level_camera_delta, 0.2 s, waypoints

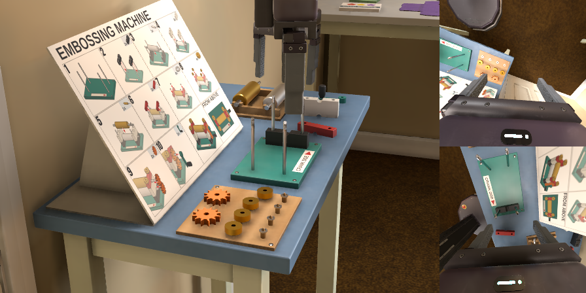R 111 338 1138, -3 100 0, -90 -3 44, 88. L 82 242 754, 0 100 0, -6 0 -100, 110. Base. Camera 484, -1 39 92, 100 2 0

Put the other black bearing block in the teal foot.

R487509552500527508500 L499500501500500500500
